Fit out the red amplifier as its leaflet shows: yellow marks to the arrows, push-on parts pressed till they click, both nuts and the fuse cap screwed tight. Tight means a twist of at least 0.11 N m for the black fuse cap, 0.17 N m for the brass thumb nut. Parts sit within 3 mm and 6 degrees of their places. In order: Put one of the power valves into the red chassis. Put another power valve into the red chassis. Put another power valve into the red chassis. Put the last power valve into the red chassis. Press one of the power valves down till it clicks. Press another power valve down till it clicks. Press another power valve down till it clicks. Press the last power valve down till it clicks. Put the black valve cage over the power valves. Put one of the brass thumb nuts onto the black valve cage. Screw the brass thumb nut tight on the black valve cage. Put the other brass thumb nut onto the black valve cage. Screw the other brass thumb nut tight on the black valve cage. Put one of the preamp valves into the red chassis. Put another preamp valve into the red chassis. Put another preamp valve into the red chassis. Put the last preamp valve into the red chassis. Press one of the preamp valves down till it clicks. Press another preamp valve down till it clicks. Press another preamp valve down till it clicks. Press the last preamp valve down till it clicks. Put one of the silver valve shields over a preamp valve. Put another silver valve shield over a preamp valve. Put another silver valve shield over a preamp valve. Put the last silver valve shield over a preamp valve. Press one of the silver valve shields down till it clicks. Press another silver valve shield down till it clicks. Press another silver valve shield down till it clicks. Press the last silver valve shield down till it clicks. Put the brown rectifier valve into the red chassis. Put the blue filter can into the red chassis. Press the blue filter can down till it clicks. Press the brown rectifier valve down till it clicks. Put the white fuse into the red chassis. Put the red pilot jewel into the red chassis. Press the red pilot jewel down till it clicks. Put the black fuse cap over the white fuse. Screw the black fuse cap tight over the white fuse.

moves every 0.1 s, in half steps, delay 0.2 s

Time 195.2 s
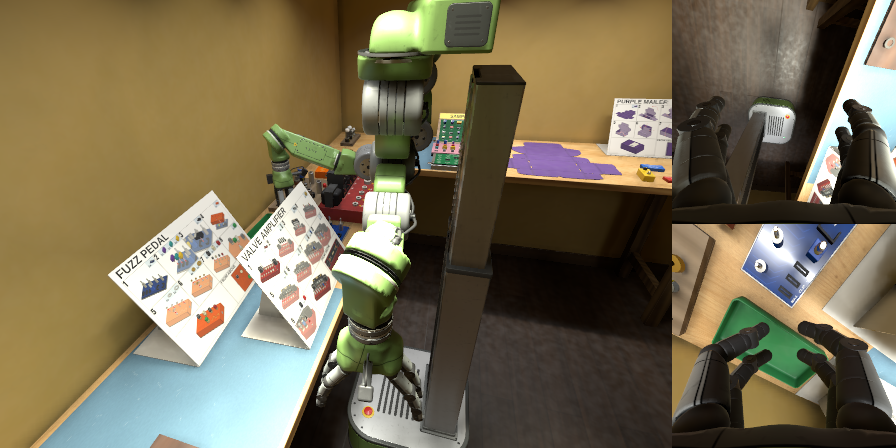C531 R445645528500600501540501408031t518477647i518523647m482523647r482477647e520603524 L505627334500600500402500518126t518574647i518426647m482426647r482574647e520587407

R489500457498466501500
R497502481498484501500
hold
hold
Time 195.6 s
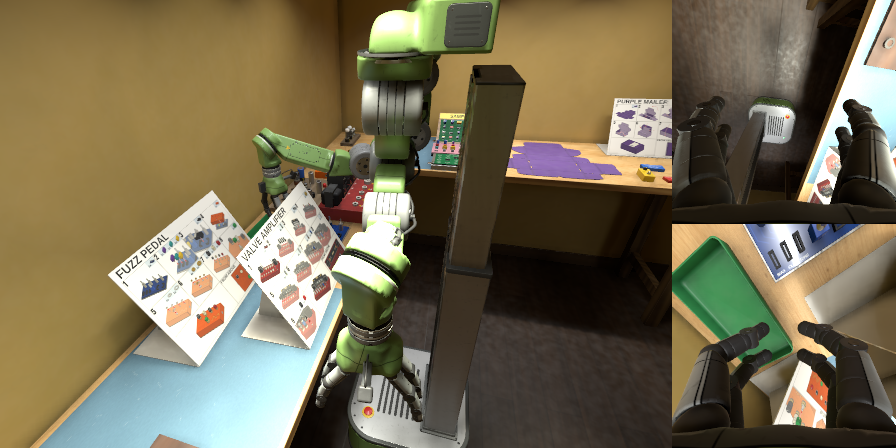C531 R441644514500600500568500427031t518477647i518523647m482523647r482477647e516600519 L505627334500600500402500518126t518574647i518426647m482426647r482574647e520587407

hold
hold
hold
R502500503
R503500505
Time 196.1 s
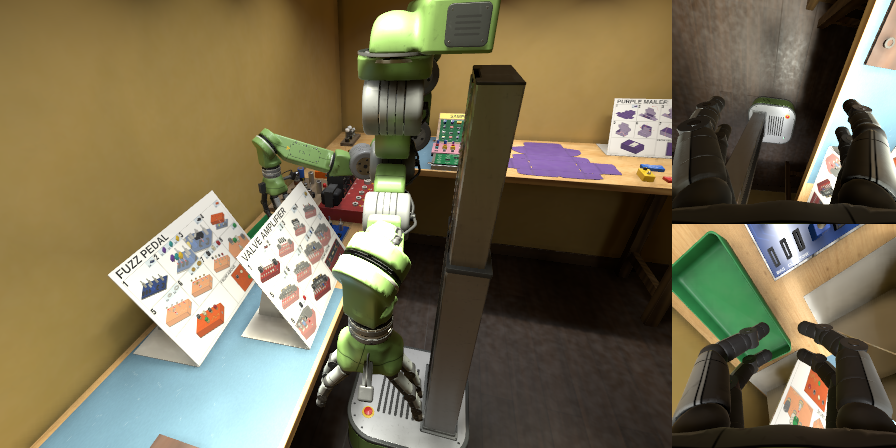C531 R441644514500600500569500427031t518477647i518523647m482523647r482477647e516600519 L505627334500600500402500518126t518574647i518426647m482426647r482574647e520587407

hold
hold
hold
hold
B500496500
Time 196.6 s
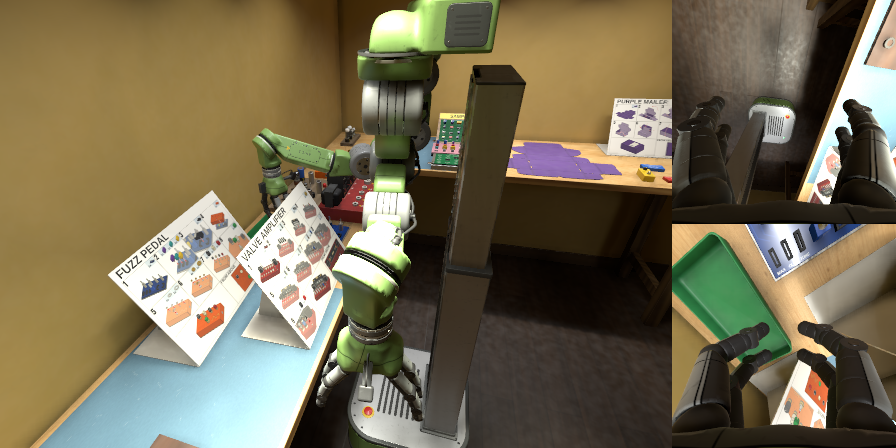C531 R441644515500600500569500427031t518477647i518523647m482523647r482477647e516600519 L505627334500600500402500518126t518574647i518426647m482426647r482574647e520587407

B500488500
B501479500
B501470500
B501462499
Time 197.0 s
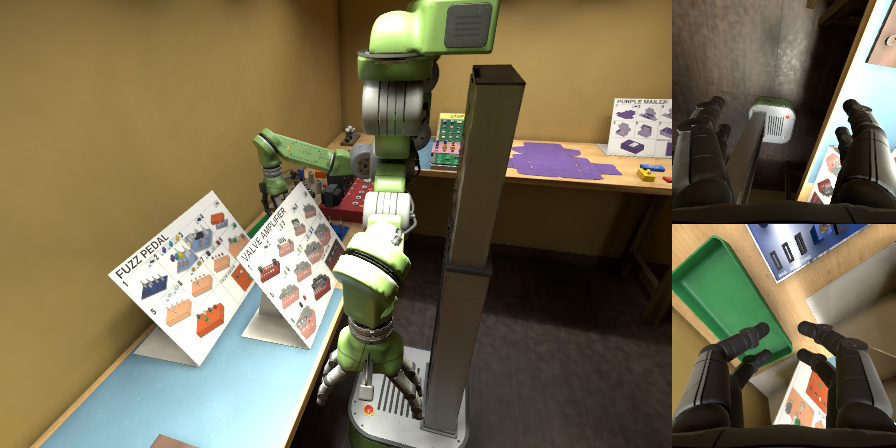C531 R442644516500600500569500427031t518477647i518523647m482523647r482477647e517600521 L506627336500600500402500518126t518574647i518426647m482426647r482574647e521587409

B501455499
B501449500
B501443500
B501438500
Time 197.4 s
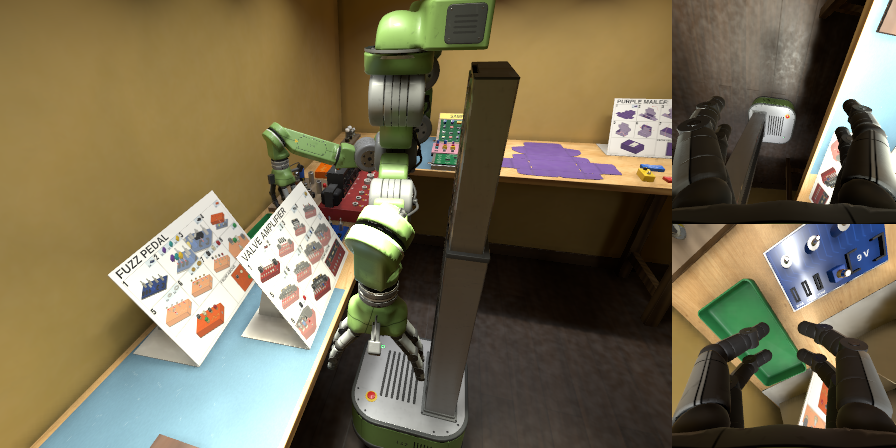C531 R447644534500600500569500427031t518477647i518523647m482523647r482477647e521600536 L510626354500600500402500518126t518574647i518426647m482426647r482574647e525587424

B502434499
B502431499
B502429499
B501429499
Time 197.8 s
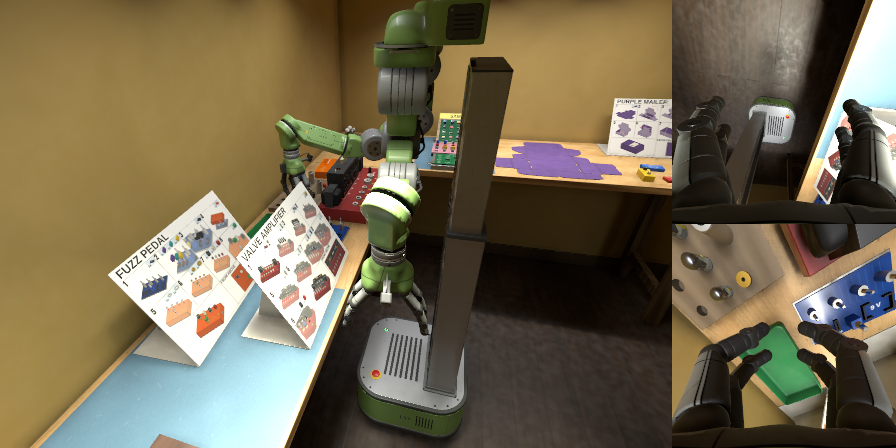C531 R453644555500600500569500427031t518477647i518523647m482523647r482477647e528600560 L517627375500600500402500518126t518574647i518426647m482426647r482574647e532587448

B502429499
B502430500
B502434500
B501437500
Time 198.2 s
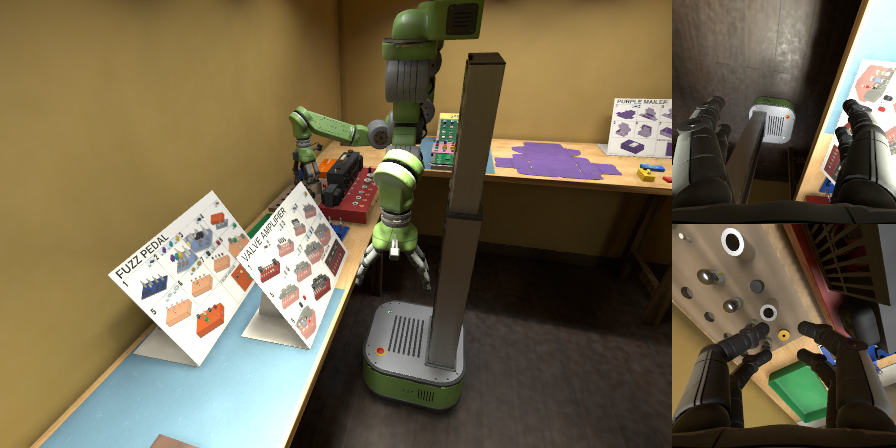C531 R462644589500600500568500427031t518477647i518523647m482523647r482477647e536600589 L525626408500600500402500518126t518574647i518426647m482426647r482574647e540587477

B501442499
B501448499
B501454499
B501461500
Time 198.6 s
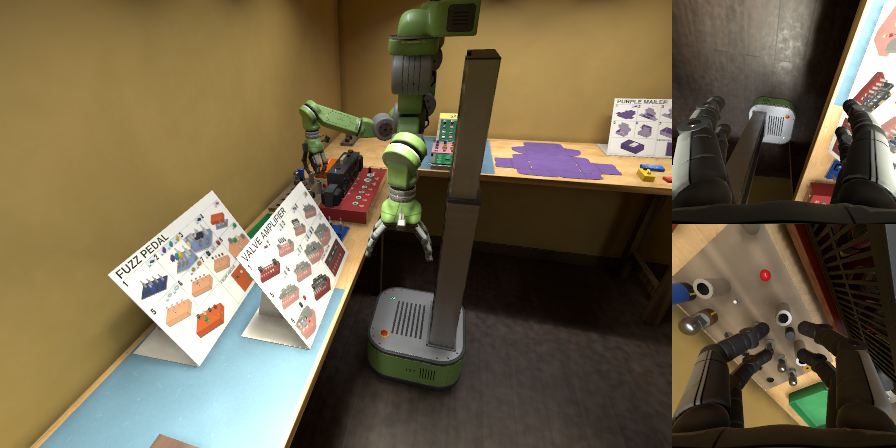C531 R469644614500600500568500427031t518477647i518523647m482523647r482477647e543600615 L532626434500600500402500518126t518574647i518426647m482426647r482574647e547587502

B501469500
B501478500
B500487500
B500495500
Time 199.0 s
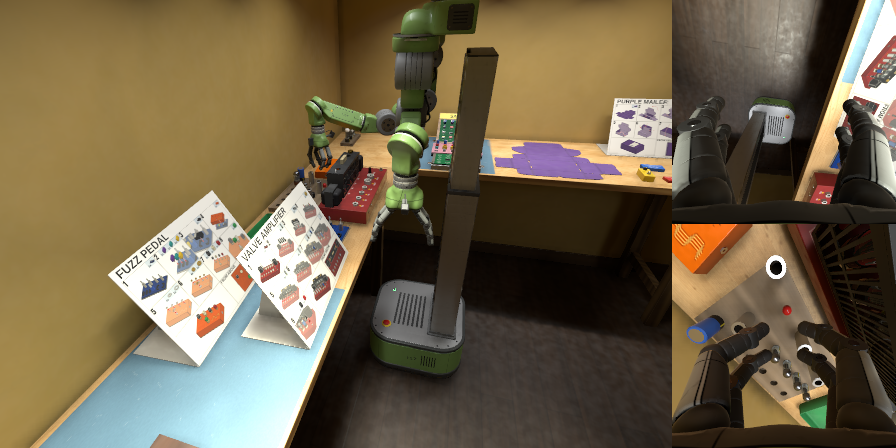C531 R474644629500600499568500427031t518477647i518523647m482523647r482477647e548600632 L536626449500600499402500518126t518574647i518426647m482426647r482574647e551587519

hold
hold
hold
hold
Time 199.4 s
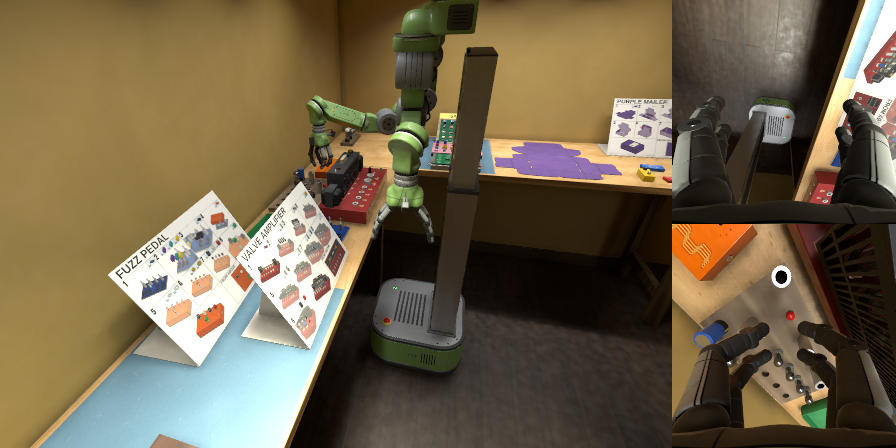C531 R474644631500600500568500427031t518477647i518523647m482523647r482477647e549600635 L537626450500600500402500519126t518574647i518426647m482426647r482574647e552587522

hold
hold
hold
hold
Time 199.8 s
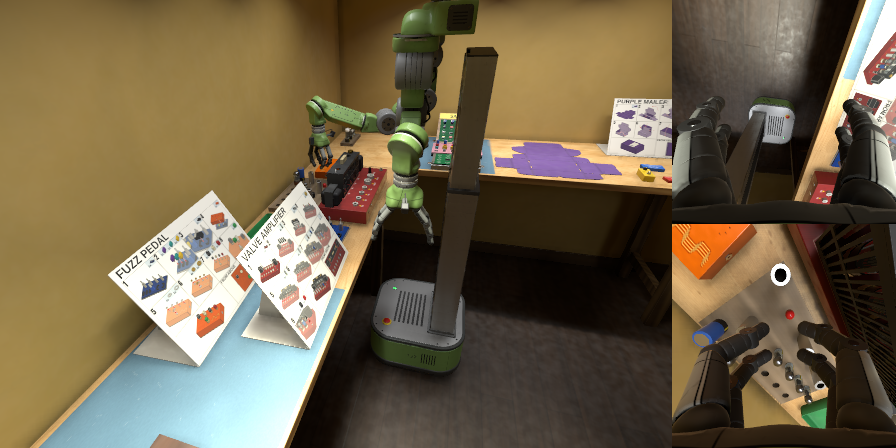C531 R474644631500600500568500427031t518477647i518523647m482523647r482477647e549600635 L537627450500600500402500518126t518574647i518426647m482426647r482574647e552587522

R502498496
R500492486500492500500
R494488468500482500500 L504498502
R484494439500468500500
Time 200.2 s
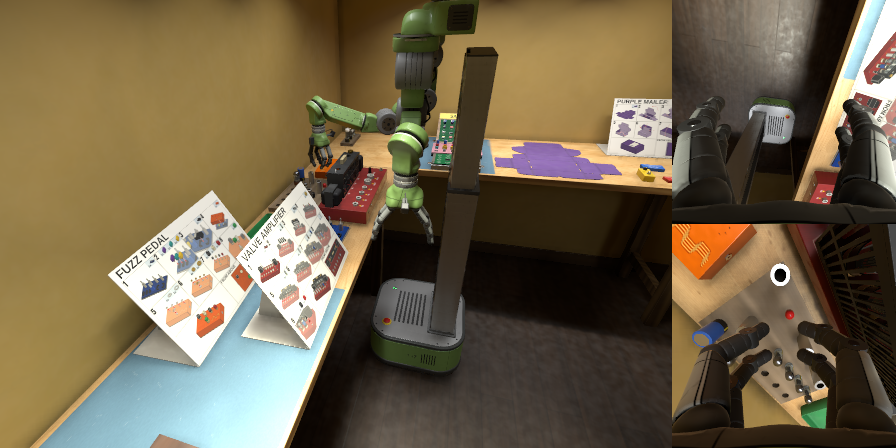C531 R474644630500600500568500427031t518477647i518523647m482523647r482477647e549600635 L537627450500600500402500518126t518574647i518426647m482426647r482574647e552587522

R479504411498456501500
R473514391497446499500
R469520382497440499500
R469524377498436501500
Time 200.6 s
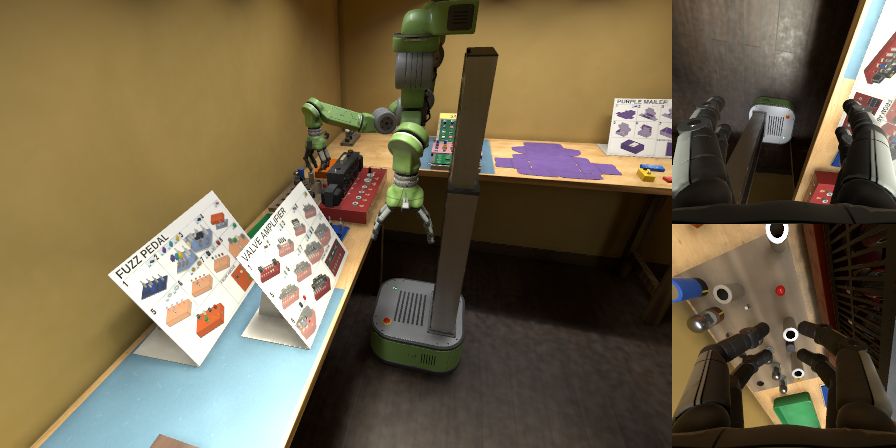C531 R470644615501600500585499447031t518477647i518523647m482523647r482477647e545598630 L537627450500600500402500518126t518574647i518426647m482426647r482574647e552587522

R469528377498432501500
R470536386496422500500
R469544396494414502500
R472548423492416503500
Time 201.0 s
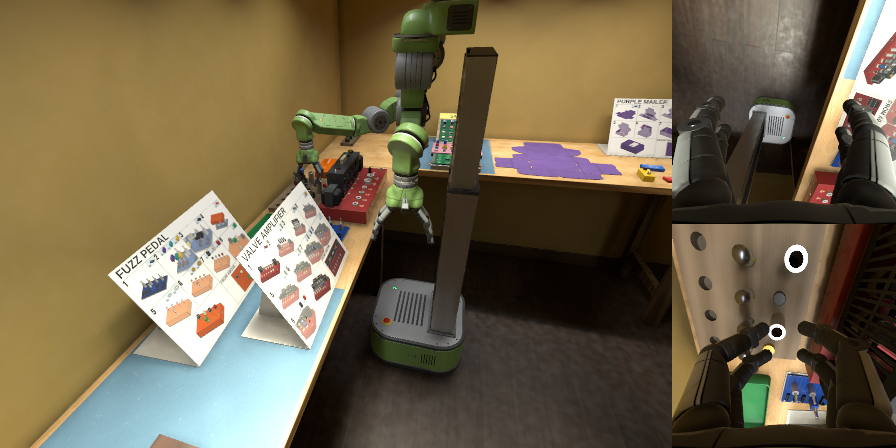C531 R464649593502600500599498486031t518477647i518523647m482523647r482477647e535594619 L537627450500600500402500519126t518574647i518426647m482426647r482574647e552587522

R478544450493424504500
R487536475495446503500
R495526492495470503500
R499514498497486502500
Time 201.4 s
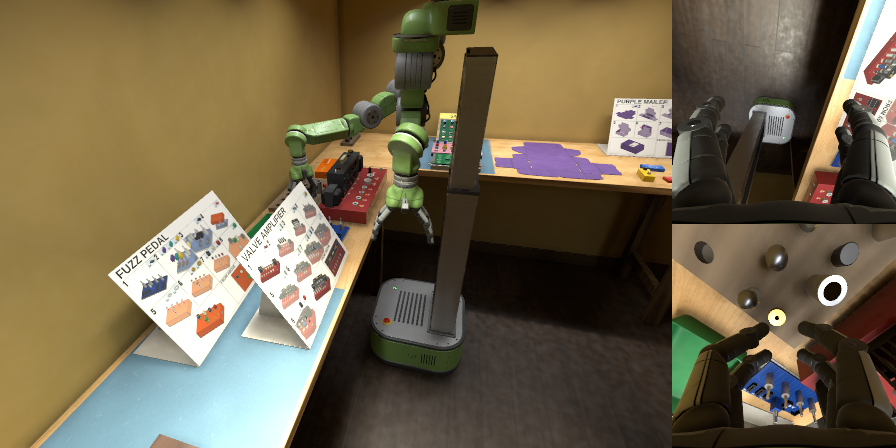C531 R458660575503600498588498548031t518477647i518523647m482523647r482477647e526586609 L537627450500600500402500518126t518574647i518426647m482426647r482574647e552587522

hold
hold
R504500502
hold
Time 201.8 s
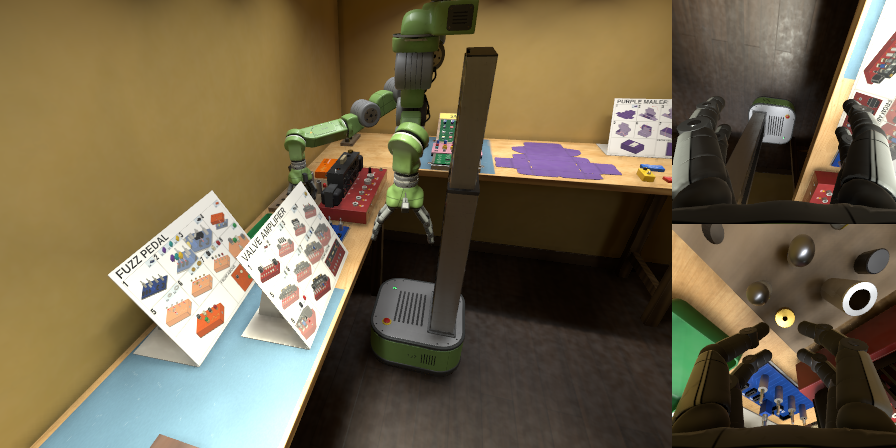C531 R457663574503600497583500556031t518477647i518523647m482523647r482477647e524584608 L537627450500600500402500518126t518574647i518426647m482426647r482574647e552587522

hold
hold
R502510506
R501520509501502502500
R501526509
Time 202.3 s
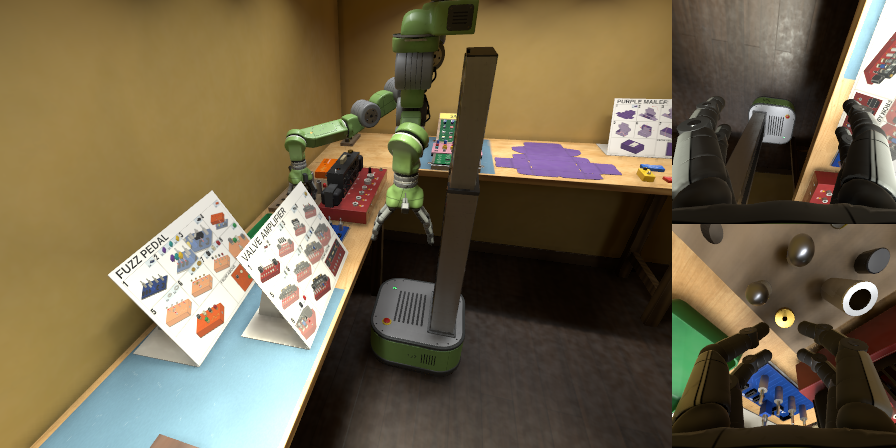C531 R457663574502600497583500556031t518477647i518523647m482523647r482477647e524584608 L537627450500600500402500518126t518574647i518426647m482426647r482574647e552587522

R500522504
R504514502
hold
R503498501
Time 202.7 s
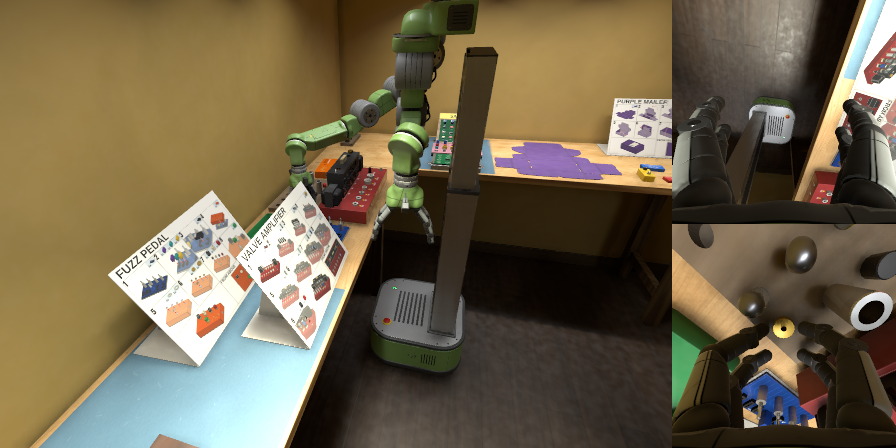C531 R456668575502600497583500555031t518477647i518523647m482523647r482477647e523584608 L537627450500600500402500518126t518574647i518426647m482426647r482574647e552587522

hold
hold
Rt500503500i500497500m500497500r500503500
Rt500505500i500495500m500495500r500505500
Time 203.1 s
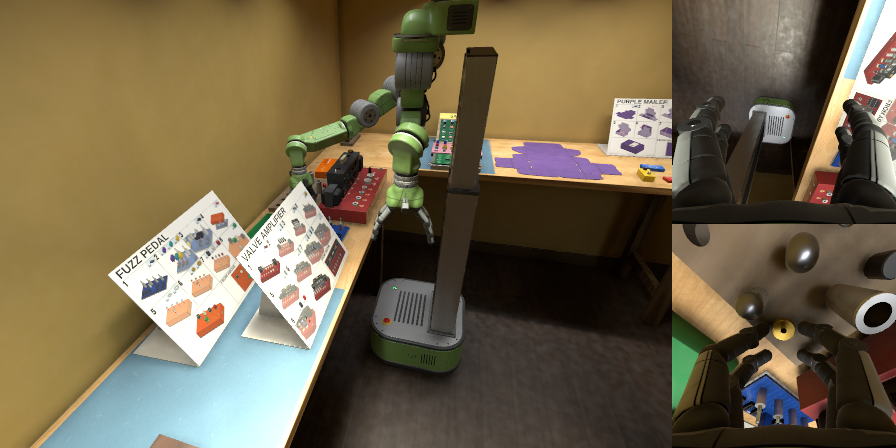C531 R456669575502600497583500555031t518477647i518523647m482523647r482477647e523584608 L537627450500600500402500518126t518574647i518426647m482426647r482574647e552587522

hold
Rt500505500i500495500m500495500r500505500
Rt500505500i500495500m500495500r500505500
Rt501500500i500499500m500495500r500505500
Rt500499500m500495500r500505500
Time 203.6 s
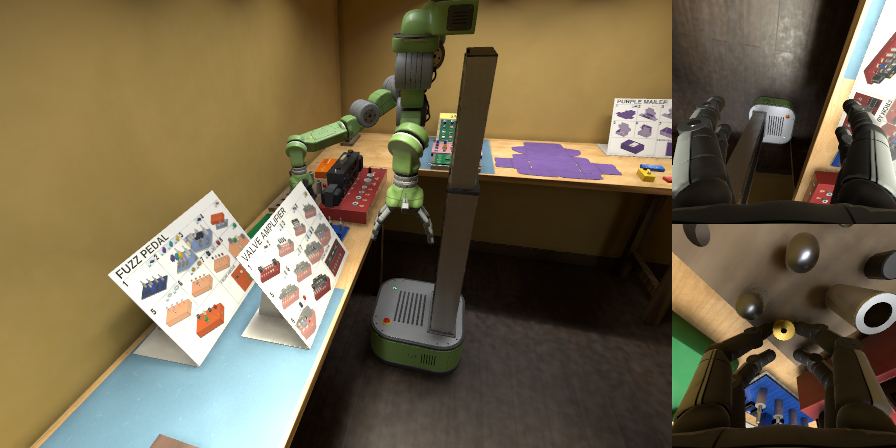C531 R456669575502600497583500555022t518482647i518519647m482518647r482482647e523584608 L537627450500600500402500518126t518574647i518426647m482426647r482574647e552587522

Ri500500499m500495500r500505500
Rm500495500r500505500
Rm500495500r500505500
Rm500495500r500505500
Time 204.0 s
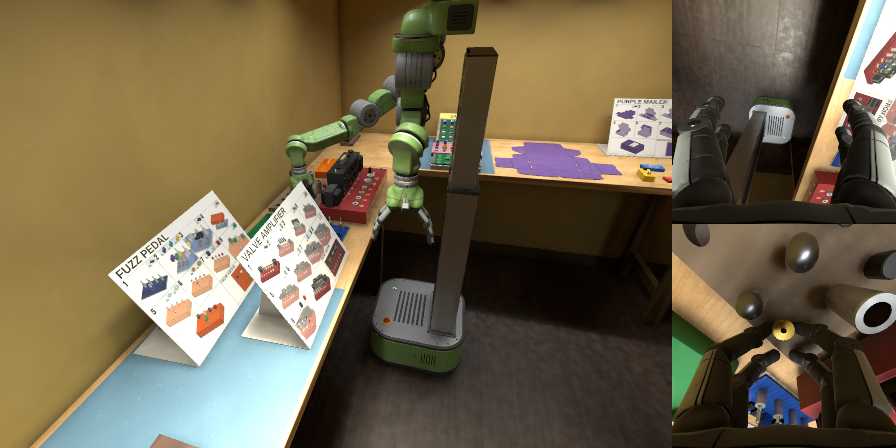C531 R456669575502600497583500555023t518481647i518519647m482512647r482488647e523584608 L537627450500600500402500518126t518574647i518426647m482426647r482574647e552587522

Rm500495500r500505500
Rt500502500i500499500m500499500r500501500
Rt500506498i500493498m500495497r500505497
Rt500507498i500492498m500494497r500506497
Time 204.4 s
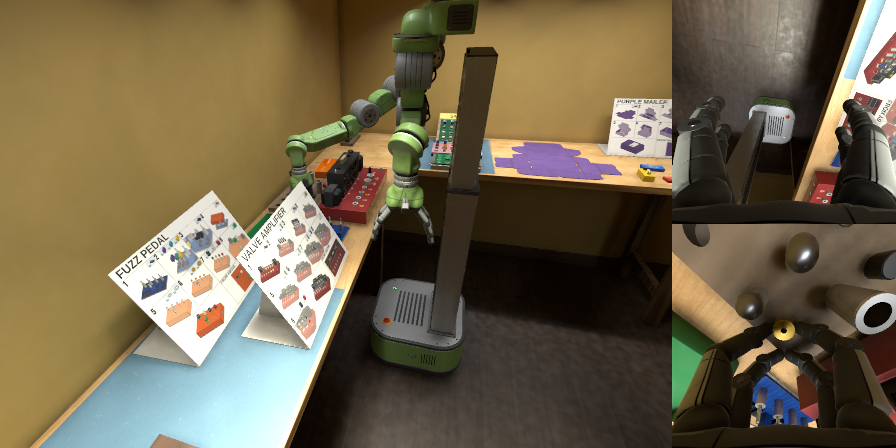C531 R456669575502600497583500555023t518481647i518519647m482508647r482493647e523584608 L537627450500600500402500518126t518574647i518426647m482426647r482574647e552587522

Rr500507497
R504494502m500494498r500506498
R506480501500496500500
R511462502501488502500i500492498
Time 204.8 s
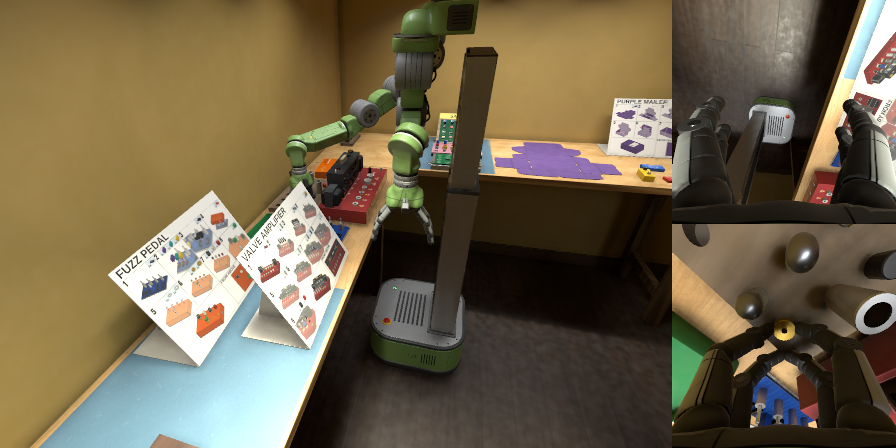C531 R456669575502600497583500555020t518483647i518519646m482507646r482494646e523584608 L537627450500600500402500518126t518574647i518426647m482426647r482574647e552587522

R524438504503466501500
R538416507504442500500
R546402513503416498500
R554400518502398496500
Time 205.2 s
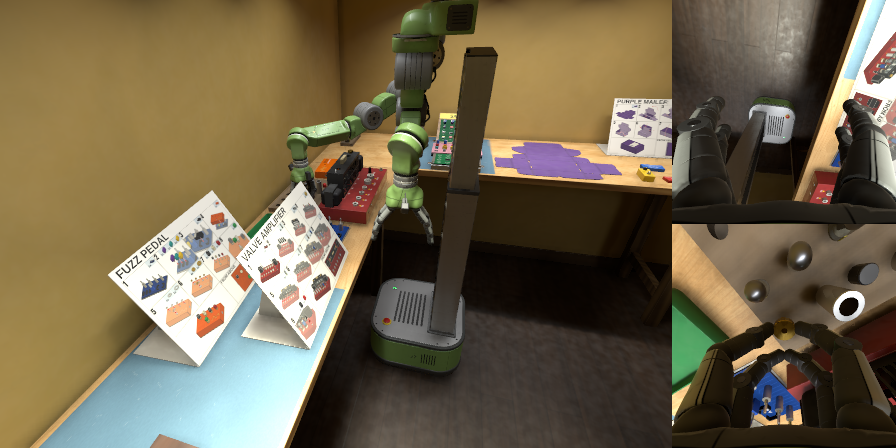C531 R458661576501600498577500564020t518483647i518518647m482506646r482494646e527587609 L537627450500600500402500518126t518574647i518426647m482426647r482574647e552587522

R560400519501390494500
R565402520500390493500
R581410522500404493500
R594420520498422494500
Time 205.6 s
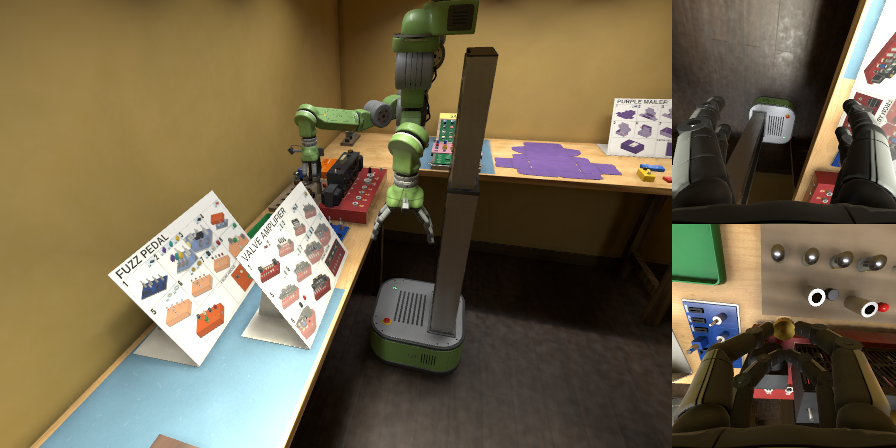C531 R470638579502600501510498599019t518483647i518518647m482506646r482494646e536586612 L537627450500600500402500518126t518574647i518426647m482426647r482574647e552587522

R598444520498442497500
R592470517500456500500
R568496513500470500500
R541510509502482499500
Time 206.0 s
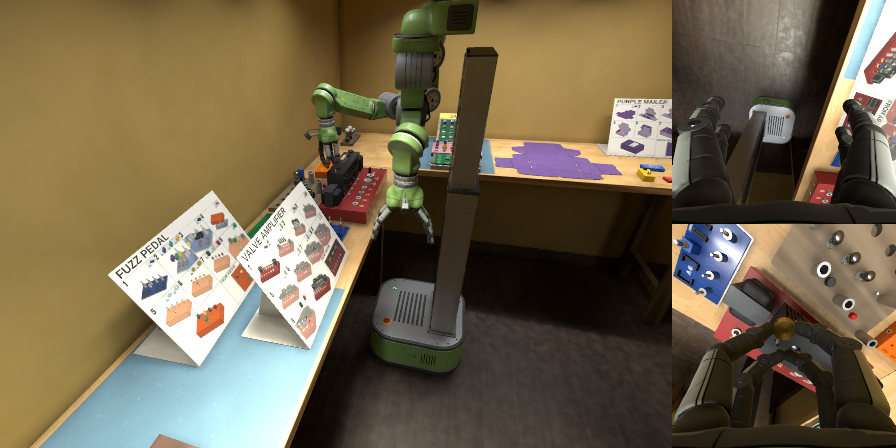C531 R486625583503600501463500593019t518483647i518518647m482506646r482494646e551580618 L537627450500600500402500518126t518574647i518426647m482426647r482574647e552587522

R519514504
R506510501
R501504502499500498500
R501500502
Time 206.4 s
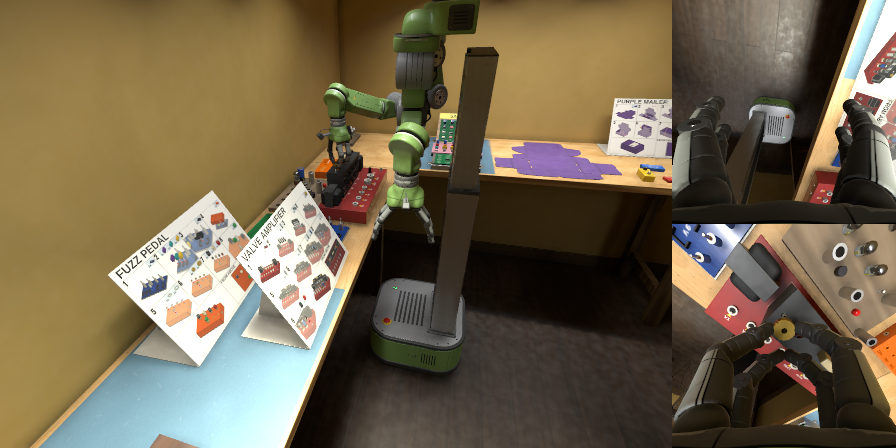C531 R496625585502600502449499586019t518483647i518518647m482506646r482494646e559581621 L537627450500600500402500519126t518574647i518426647m482426647r482574647e552587522

hold
hold
hold
R500502500
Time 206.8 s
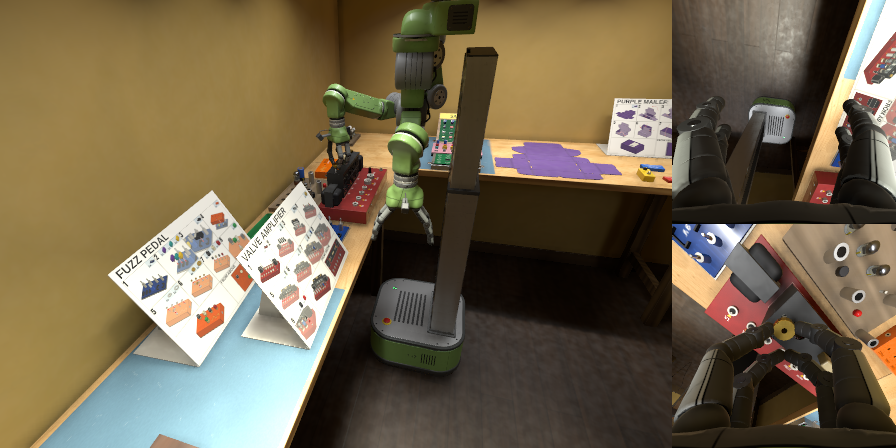C531 R496626584503600502449500586019t518483647i518518647m482506646r482494646e559581621 L537627450500600500402500518126t518574647i518426647m482426647r482574647e552587522

R499506498
R500510500
R501514502
R502516503
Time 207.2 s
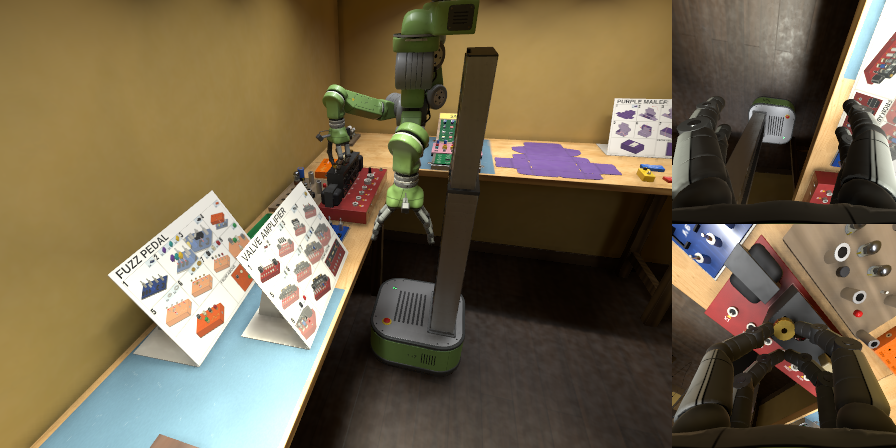C531 R496627584503600502449500586019t518483647i518518647m482506646r482494646e559582621 L537627450500600500402500518126t518574647i518426647m482426647r482574647e552587522

R502516503
hold
R503504501
hold
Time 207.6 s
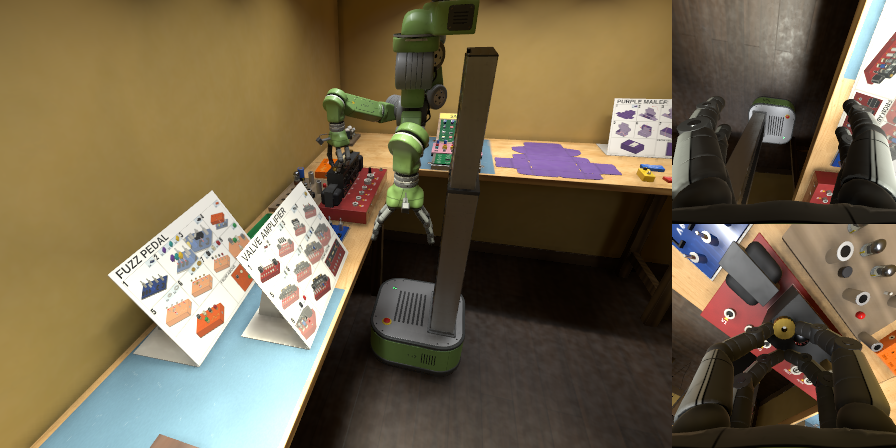C531 R496630584503600502449500586019t518483647i518518647m482506646r482494646e559584621 L537627450500600500402500518126t518574647i518426647m482426647r482574647e552587522

R503500501
R502500499502506499500t500505498i500490496m500493496r500508496
R504500495502538499500t500508497i500486494m500489494r500512494
R505500490500576500500i500485494m500488494
R505500485498600501500
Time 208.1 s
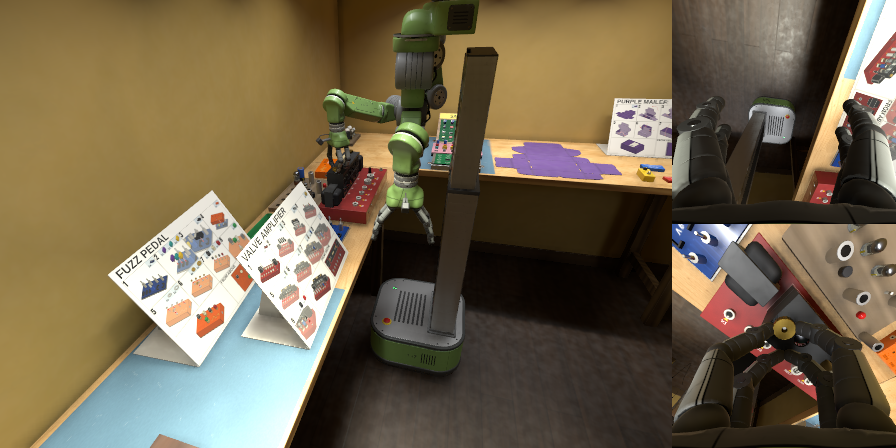C531 R496630584503600502450500586019t518483647i518518647m482506646r482494646e559584621 L537627450500600500402500518126t518574647i518426647m482426647r482574647e552587522

R502500484500610500500
R497498485500614500500e489510490
R495500484500614500500e492502495
R491500487500614500500e492502495
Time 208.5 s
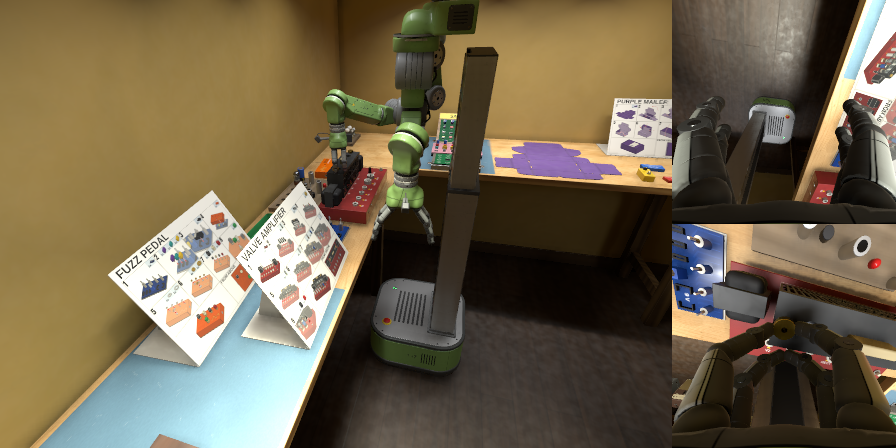C531 R496630581503600500514500599018t518484646i518518646m482506645r482495646e558588620 L537627450500600500402500518126t518574647i518426647m482426647r482574647e552587522

R489500490500614500500
R486500493500614500500e490510495
R485500495500614500500
R486500500500616500500
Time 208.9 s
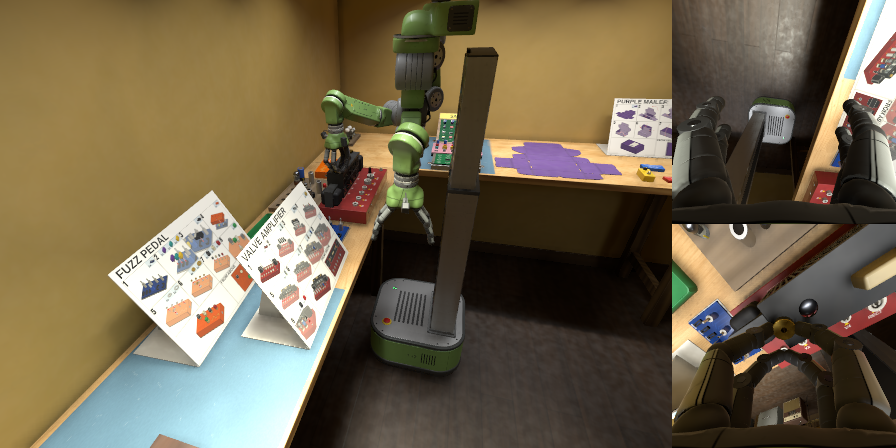C531 R494630578502600498582499557018t518483646i518518646m482506645r482495646e556589618 L537627450500600500402500518126t518574647i518426647m482426647r482574647e552587522

R486498504498614501500e492512498
R485500507500614500500e496504500
R488500510500614500500e492506498 Le499498498
R490498514500616500500e496504500
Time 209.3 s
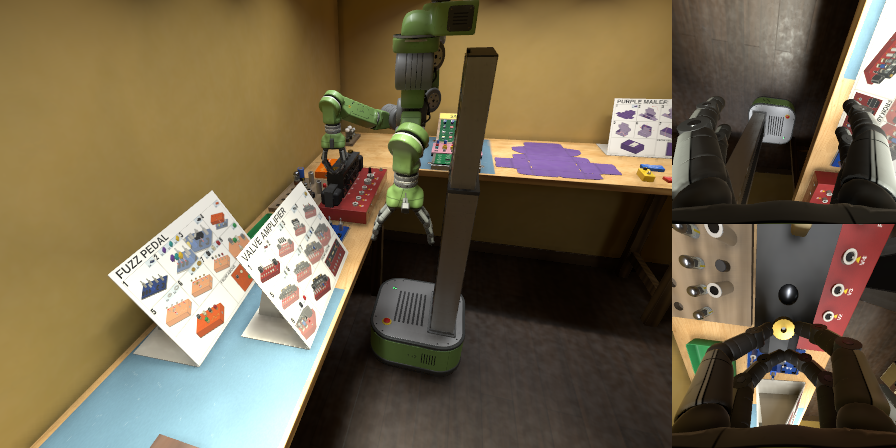C531 R491630577500600497599499487018t518483646i518517646m482506645r482495646e554592618 L537627450500600500402500518126t518574647i518426647m482426647r482574647e552587522

R492498517500616500500
R496500519500616500500e500502504
R500500519501614502500e502500503
R505500518500614500500e504498502
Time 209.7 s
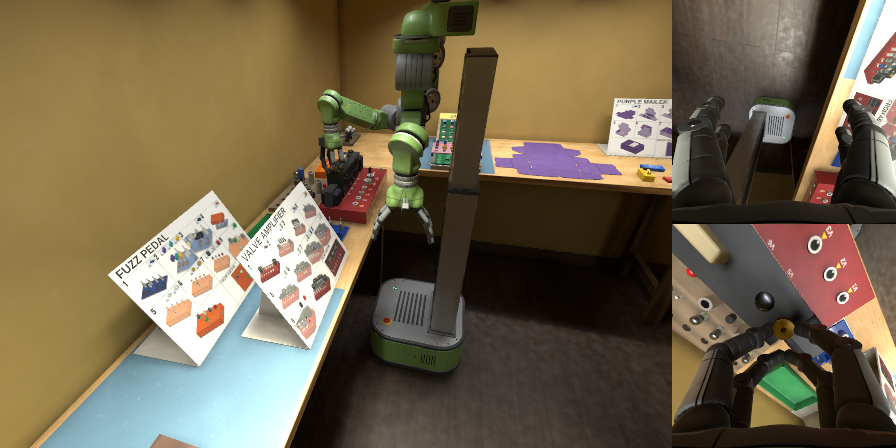C531 R487630580497600498549500413018t518483647i518517646m482506645r482495646e552593618 L537627450500600500402500519126t518574647i518426647m482426647r482574647e552587522

R507500519500614500500e505496504
R511500517500614500500
R514500515500614500500
R518500512500616500500
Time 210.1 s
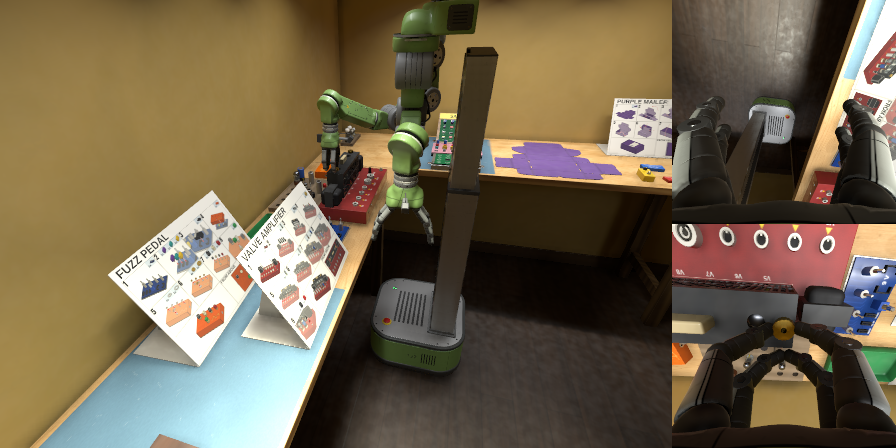C531 R487630584497600501468500405018t518483646i518517646m482506645r482495646e553592619 L537627450500600500402500518126t518574647i518426647m482426647r482574647e552586522

R518498510500614500500
R520498506500614500500
R521500503500612500500
R521500499500606500500
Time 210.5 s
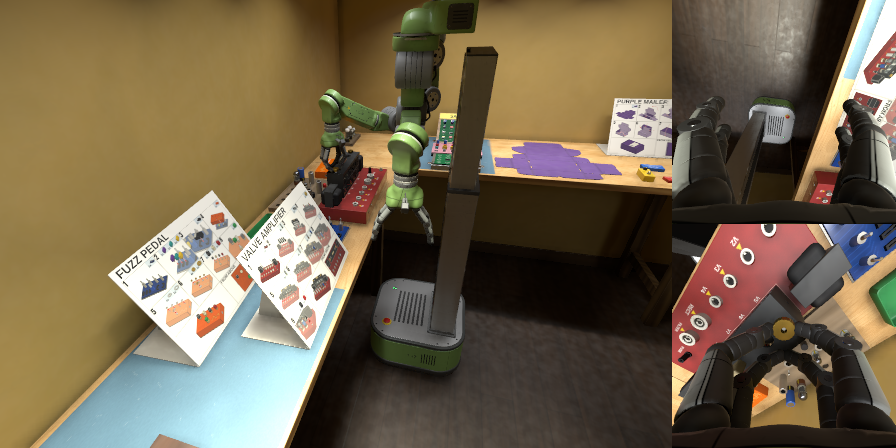C531 R489630586498600503413500450018t518483646i518517646m482506645r482495646e554595619 L537627450500600500402500518126t518574647i518426647m482426647r482574647e552586522

R519500497500594500500
R512498497500558500500
R506500498500522500500
hold
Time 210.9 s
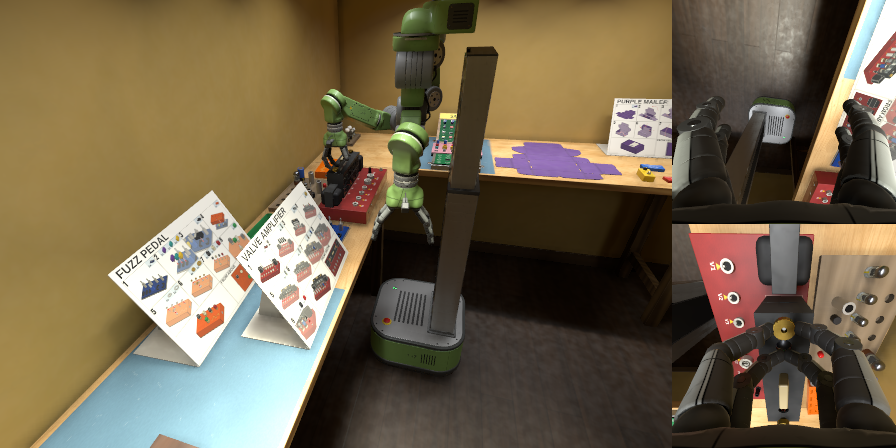C531 R493630586501600503406500534018t518483646i518518646m482506645r482495646e556594620 L537627450500600500402500518126t518574647i518426647m482426647r482574647e552586522

hold
Rt501506498i499489496m500491496r500509496
R503500501500490500500t500502499i500496499m500497499r500503499
R497500502500456500500t500499500i500501500m500501500r500499500
